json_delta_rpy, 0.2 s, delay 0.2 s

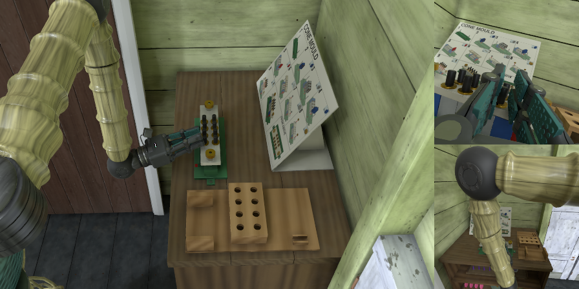R 635 -315 925, 57 -79 21, -81 -58 -1, 16. Base. Camera -162 -662 1852, 63 22 -74, 33 -94 0

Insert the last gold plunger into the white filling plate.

{"arm": {"position": {"x": -18.1, "y": 25.7, "z": 17.9}}}
